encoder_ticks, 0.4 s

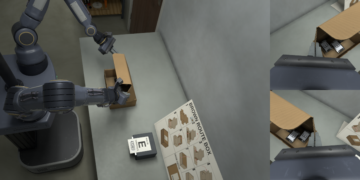R joints 16 36 15 118 -10 -14 -46, 546 -144 187, 67 35 -66, 59 -79 17, 2. L joints 17 37 16 117 -7 -14 -49, 549 140 186, 66 -36 -66, -59 -79 -17, 2. Torso joints 593. Base. Camera 341 -722 1177, 21 51 -84, 97 -22 12
2229,2458,2214,3387,1935,1886,1528,2,2237,2466,2231,3381,1966,1888,1491,2,593,0,0,2048

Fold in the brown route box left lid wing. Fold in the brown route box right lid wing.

2005,2485,2082,3447,2272,1680,1572,0,2014,2490,2099,3442,2282,1675,1555,0,591,0,0,2048
